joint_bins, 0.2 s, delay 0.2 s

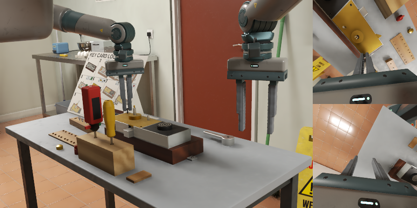R joints 89 53 -119 113 -104 63 -136, 516 -313 143, 0 0 -100, -34 94 0, 56. L joints 66 44 -93 109 -113 78 -52, 530 221 105, 0 0 -100, -87 50 0, 8. Torso joints 929. Base. Camera -209 -780 417, 64 73 -24, 74 -67 -5

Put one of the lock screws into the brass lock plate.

128 128 128 128 128 128 128 112 126 128 127 126 127 126 127 0 128 128 128 128
